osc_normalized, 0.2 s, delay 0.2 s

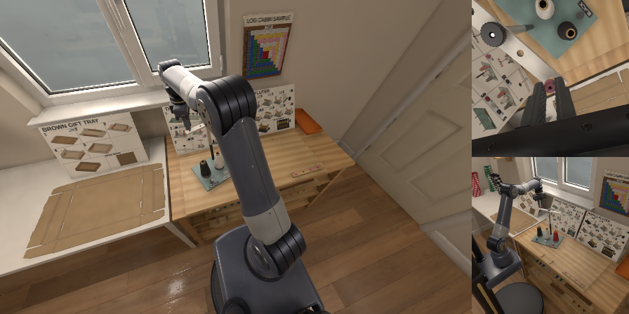R 593 165 1080, 1 -1 -100, -98 19 -1, 14. Base. Camera 14 131 1533, 60 -19 -78, -31 -95 0

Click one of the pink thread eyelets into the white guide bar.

[-0.002, 0.000, -0.031, 0.000, 0.000, 0.000, 0.88, 0.000, 0.000, 0.000]
